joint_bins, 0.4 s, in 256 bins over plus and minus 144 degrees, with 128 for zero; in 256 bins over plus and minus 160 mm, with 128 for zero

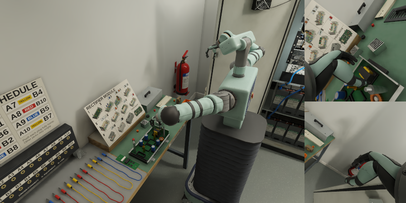R joints 135 134 -100 137 -121 103 -172, 296 -407 371, 0 0 -100, 98 -18 0, 39, tips 13 14 105, 20 64 106, 5 65 105. L joints 79 82 -105 126 45 -47 92, 418 269 84, -3 1 -100, -98 21 3, 57, tips 13 -5 105, 20 -74 105, 5 -74 106. Torso joints 322. Base. Camera -119 1124 995, 45 -69 -57, -85 -53 -4

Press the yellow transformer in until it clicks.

128 128 128 128 128 128 128 122 128 128 128 128 128 128 128 128 128 128 128 127 127 127 131 124 154 128 125 128 128 132 128 128 132 128 128 128 128 128
